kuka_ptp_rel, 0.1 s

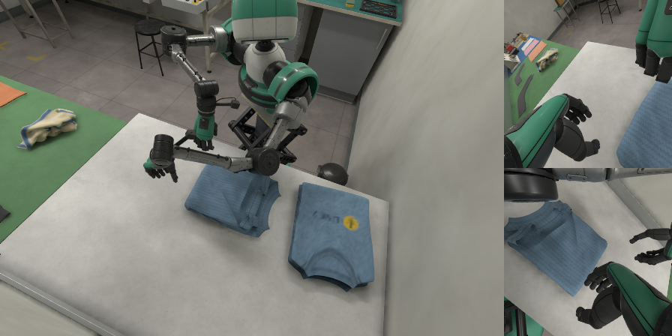R joints 109 5 -90 97 89 -80 50, 374 138 155, -28 -25 -93, 68 63 -38, 42, tips 15 18 124, 21 75 126, 4 76 126, -13 76 122, -28 78 109. L joints 70 31 -31 76 72 -104 -46, 580 212 154, -7 18 -98, -26 95 19, 43, tips 14 -18 124, 21 -76 125, 4 -76 125, -13 -77 122, -28 -78 110. Torso joints 207. Base. Camera 629 726 856, -37 -46 -81, -84 54 7

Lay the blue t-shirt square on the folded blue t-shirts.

R: PTP_REL {A1 -0.14, A2 0.05, A3 -0.31, A4 0.15, A5 -0.41, A6 -0.10, A7 2.76}
R: GRIP(42.6)
L: PTP_REL {A1 -0.29, A2 0.36, A3 0.05, A4 0.33, A5 -0.19, A6 -0.02, A7 0.58}
L: GRIP(43.2)
